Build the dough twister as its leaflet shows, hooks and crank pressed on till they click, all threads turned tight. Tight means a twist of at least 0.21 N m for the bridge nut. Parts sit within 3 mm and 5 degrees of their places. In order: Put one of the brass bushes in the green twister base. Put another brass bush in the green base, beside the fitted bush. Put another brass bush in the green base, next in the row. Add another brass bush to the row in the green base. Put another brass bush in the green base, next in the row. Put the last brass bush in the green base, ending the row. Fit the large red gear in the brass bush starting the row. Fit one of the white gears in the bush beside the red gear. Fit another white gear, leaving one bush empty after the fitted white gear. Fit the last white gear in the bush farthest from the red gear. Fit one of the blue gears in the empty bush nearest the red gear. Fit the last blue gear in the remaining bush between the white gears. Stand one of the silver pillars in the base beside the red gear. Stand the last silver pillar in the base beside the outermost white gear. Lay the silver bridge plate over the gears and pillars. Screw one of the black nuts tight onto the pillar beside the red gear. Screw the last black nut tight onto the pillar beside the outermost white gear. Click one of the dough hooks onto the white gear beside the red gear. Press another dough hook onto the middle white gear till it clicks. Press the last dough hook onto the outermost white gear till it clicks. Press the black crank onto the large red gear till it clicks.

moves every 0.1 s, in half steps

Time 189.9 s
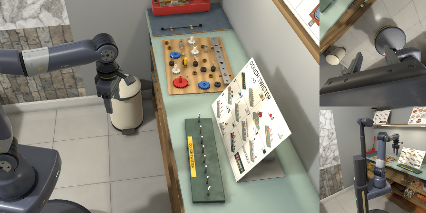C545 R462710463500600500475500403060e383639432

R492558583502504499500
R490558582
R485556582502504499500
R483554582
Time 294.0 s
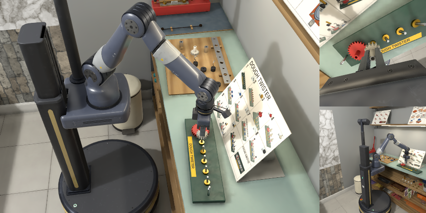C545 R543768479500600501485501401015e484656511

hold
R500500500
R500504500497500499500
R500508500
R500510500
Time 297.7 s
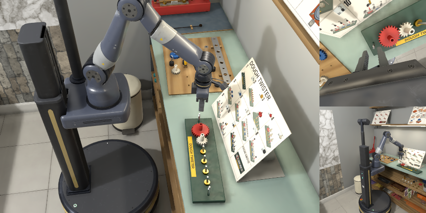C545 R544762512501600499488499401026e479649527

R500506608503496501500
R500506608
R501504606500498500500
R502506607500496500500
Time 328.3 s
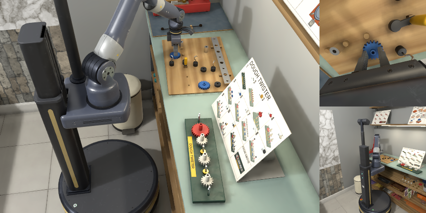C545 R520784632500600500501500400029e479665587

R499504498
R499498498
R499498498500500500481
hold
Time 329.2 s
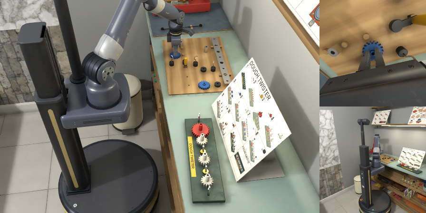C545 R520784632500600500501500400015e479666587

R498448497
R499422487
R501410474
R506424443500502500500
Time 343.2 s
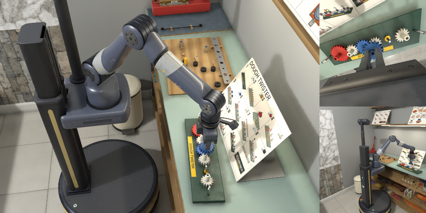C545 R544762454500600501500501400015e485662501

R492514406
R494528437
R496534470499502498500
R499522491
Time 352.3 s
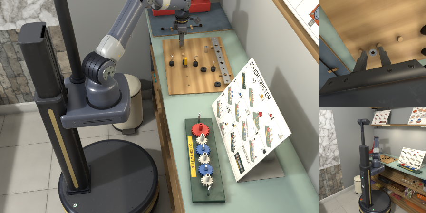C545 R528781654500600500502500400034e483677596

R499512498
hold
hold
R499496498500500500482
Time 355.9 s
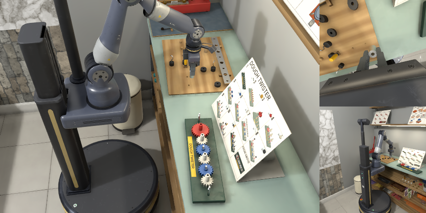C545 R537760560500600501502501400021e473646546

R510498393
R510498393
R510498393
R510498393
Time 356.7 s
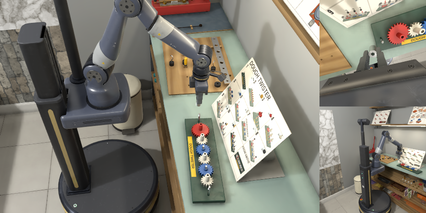C545 R542760517500600501502501400021e477648529

R505516453
R502512480
hold
hold
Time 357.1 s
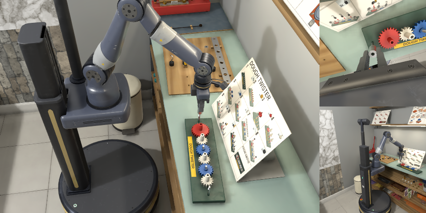C545 R543763508500600500502500400021e479650526

hold
R499498498
hold
R497502499502500499500
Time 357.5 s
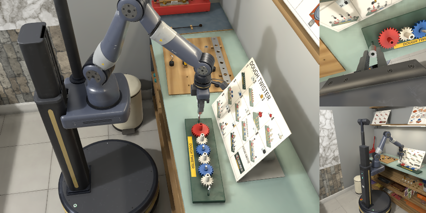C545 R543763508500600500502500400021e479650526

R497506502
R497508502
R498510501
R499510498
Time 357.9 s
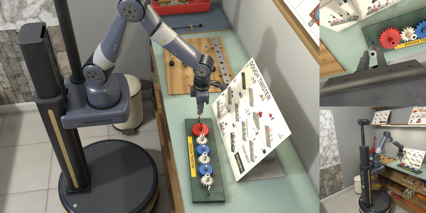C545 R542765508500600501502501400021e480650525

R499510498
R498510501
R498512501
R500510500
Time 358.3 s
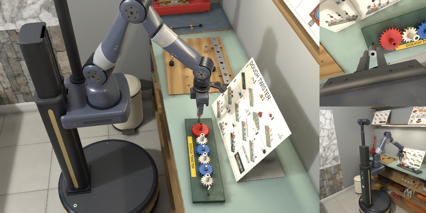C545 R542767508500600501502501400021e481651525

R499510498
R499510498
R498510501
R500510500
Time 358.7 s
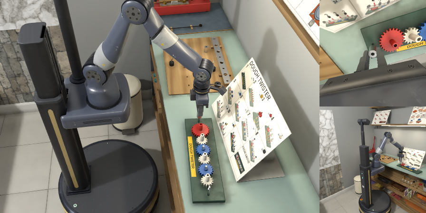C545 R542770508500600501502501400021e482652525

R500510500
R499510498
R499510498
R500510500
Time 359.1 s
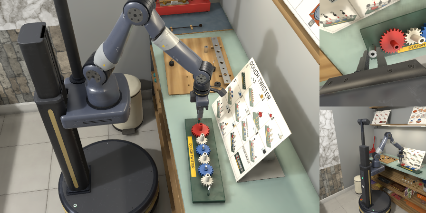C545 R542772508500600501502501400021e484653524

R500510500
R499510498
R499510498
R500510500
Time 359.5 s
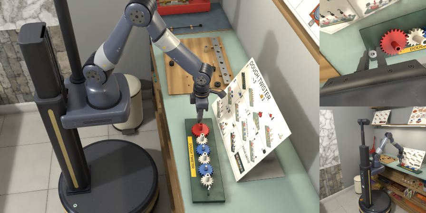C545 R542775508500600501502501400021e485654524

R500510500
R499510498
R499510498
R499510498
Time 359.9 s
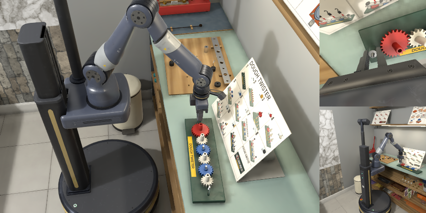C545 R542777508500600501502501400021e487655523

R499512498
R499508498
R499504498
hold
hold
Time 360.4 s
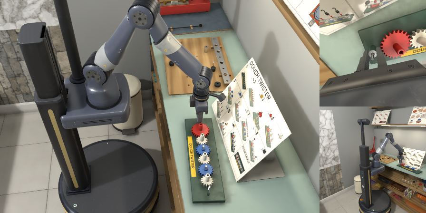C545 R542779508500600501502501400021e488656523

R499500498500500500510
R499500498500500500508
hold
R498498501
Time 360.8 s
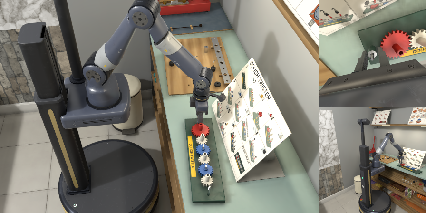C545 R542779508500600501502501400029e488656523

R498494501
R498476501
R499452503500500500505
R501430518
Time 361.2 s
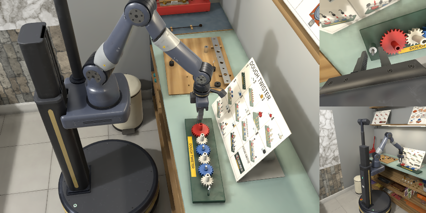C545 R542772509500600501502501400034e485653524

R503422537
R507442565
R513472590
R514494600
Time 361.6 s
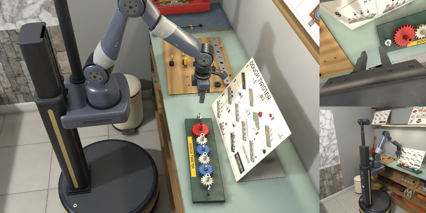C545 R545761525500600500502500400034e479649531

R514504605
R514508605
R513508603
R514506605
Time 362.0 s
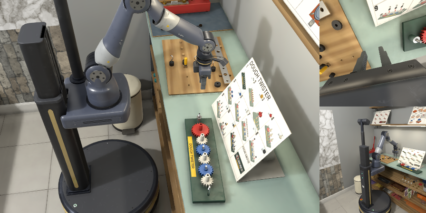C545 R548763548500600500502500400034e481650541

R514506605
R515506602
R515506602
R513506603
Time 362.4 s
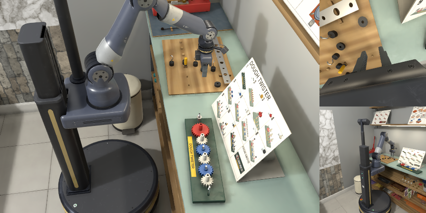C545 R551765570500600500502500400034e485654551

R513504603
R513504603
R513506603
R515506602
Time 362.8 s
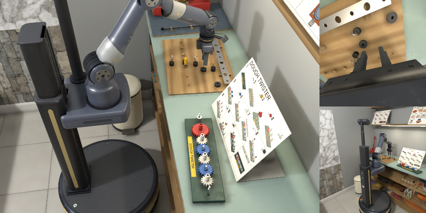C545 R555766593500600500502500400034e489659562

R515504602
R513504603
R513506603
R514506600
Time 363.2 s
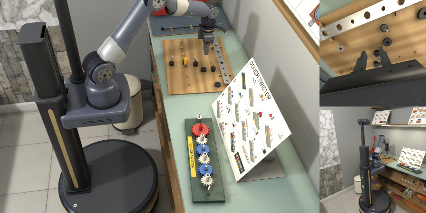C545 R558768616500600500502500400034e494668573

R515506602
R514510600
R513514594500500500500
R508518569
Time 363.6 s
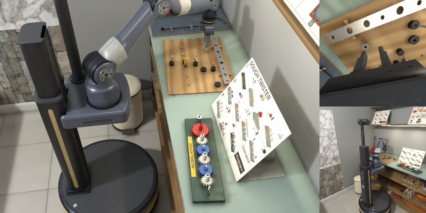C545 R561770635500600500502500400034e498682586

R503520542
R501512518
R500502504
hold
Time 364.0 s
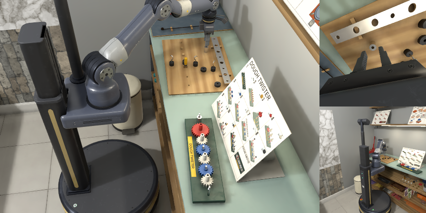C545 R562773641500600500502500400034e499688590

hold
R501516497
R502536496
R501542497
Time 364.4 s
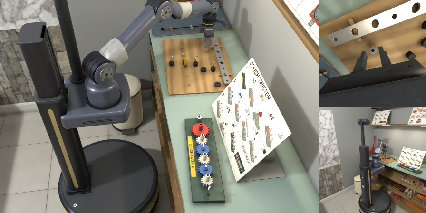C545 R562778641500600500502500400034e500690590

R499534498
R499518498
hold
hold
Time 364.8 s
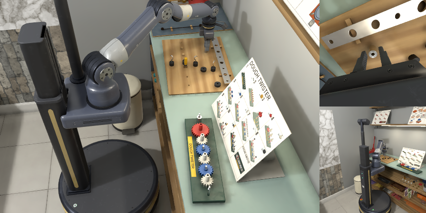C545 R562782641500600500502500400034e501692591

R499498498500500500482
hold
hold
hold
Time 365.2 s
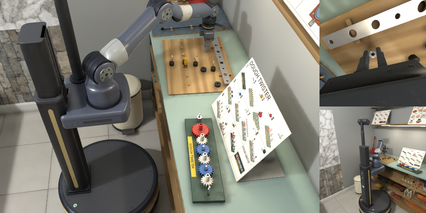C545 R562782641500600500502500400021e501693591

hold
hold
R498474497
R497446490
R497422474
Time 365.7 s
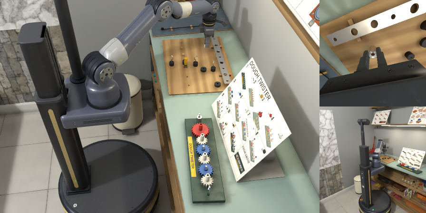C545 R562775640500600500502500400021e500690590

R494416453
R492428426
R490450407
R490472395
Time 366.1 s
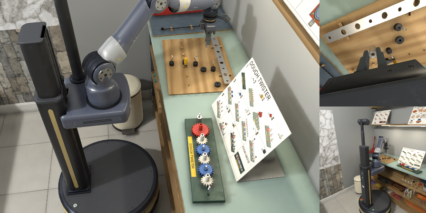C545 R561762624500600501502501400021e495674580

R490486390
R489494389
R490498390
R490498390
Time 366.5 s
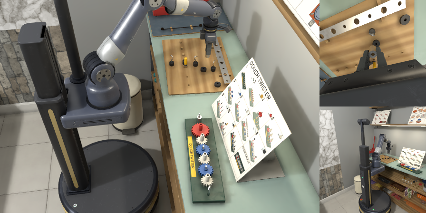C545 R559761600500600500502500400021e492663567

R490498390
R489498389
R489498389
R489498389
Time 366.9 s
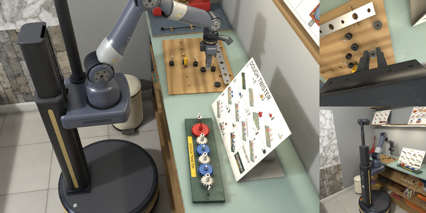C545 R557761576500600501502501400021e488657555

R490498390
R490496390
R490496390
R490498390
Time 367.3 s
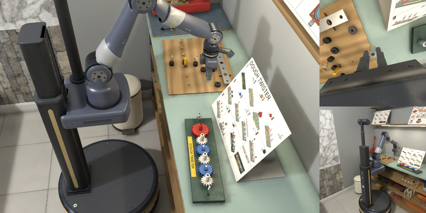C545 R555760552500600501502501400021e486653545

R490498390
R490498390
R488498391
R488498391
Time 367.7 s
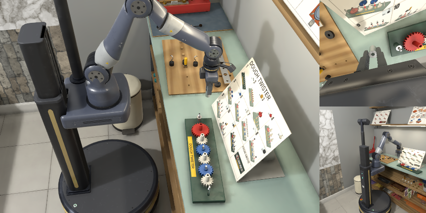C545 R553760528500600501502501400021e484652535

R491498392
R490498390
R489498393
R490498390
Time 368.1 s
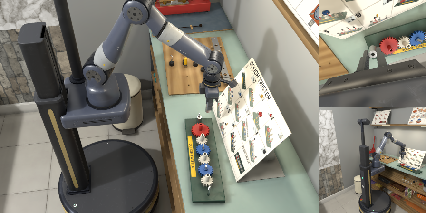C545 R551760505500600501502501400021e483652525

R491498392
R490498390
R490498390
R489498393
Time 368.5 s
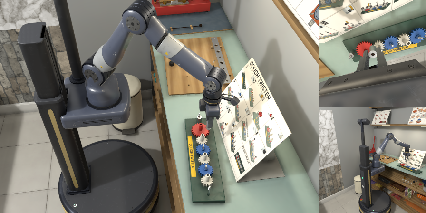C545 R549760481500600501502501400021e484655514

R489498393
R491498392
R490498390
R491498392
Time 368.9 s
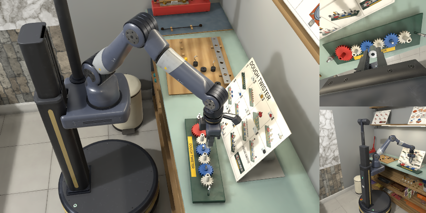C545 R547760457500600501502501400021e485661503

R491498392
R489498393
R489498393
R490502395
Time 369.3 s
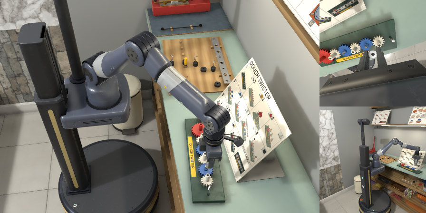C545 R545760433500600501502501400021e487671490

R491508401
R493514423
R494518453
R497512479
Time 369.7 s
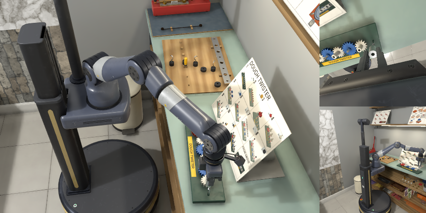C545 R544763418500600501502501400021e488682480

hold
hold
hold
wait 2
R500498504
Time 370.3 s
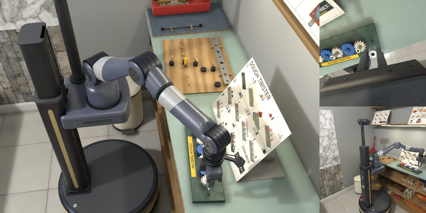C545 R544763418500600500502500400021e488683479

hold
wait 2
R499500503
R501504502
R503508501
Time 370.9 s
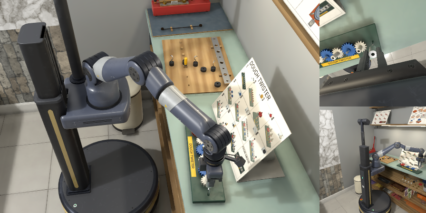C545 R544764419500600500502500400021e489683479

R503508501
R501508502
R498508501
R498510501
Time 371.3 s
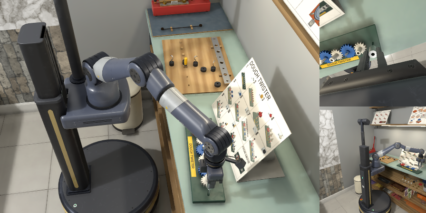C545 R545766419500600500502500400021e489684479

R498510501
R498510501
R498510501
R498510501
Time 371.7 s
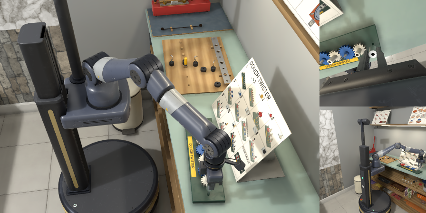C545 R545769418500600500502500400021e490685479

R499510503
R499510503
R498508501
R498508501
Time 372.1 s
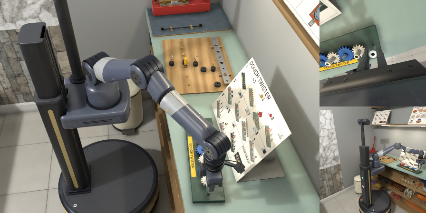C545 R545771419500600500502500400021e490686478

R498510501
R498510501
R498508501
R499508503
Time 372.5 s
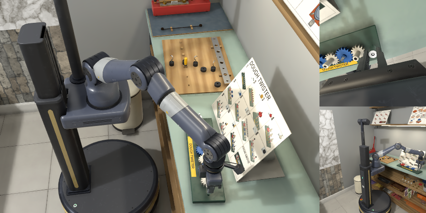C545 R545774418500600500502500400021e490687478

R499510503
R498510501
R498510501
R498510501
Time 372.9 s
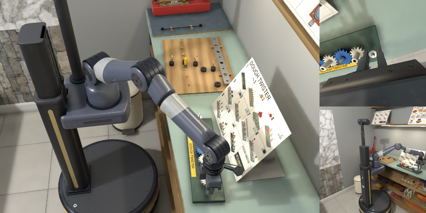C545 R545776419500600500502500400021e491688478

R498510501
R498508501
R499508503
R499506503
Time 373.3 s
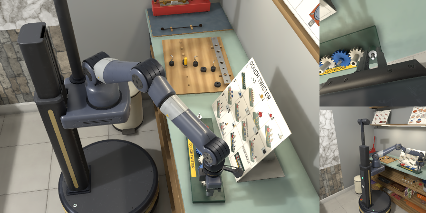C545 R545779419500600500502500400021e491689477

hold
hold
hold
R500498500500500500510
R500498500500500500508
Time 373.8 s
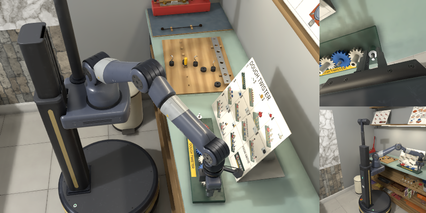C545 R545779419500600500502500400021e491689477

hold
hold
R497486502
R497462502
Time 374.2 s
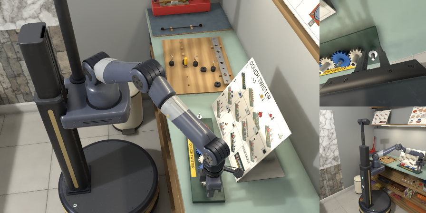C545 R545779419500600500502500400029e491689477

R499432505500498500500
R500408512
R502410536500492500517
R504432571500484500500
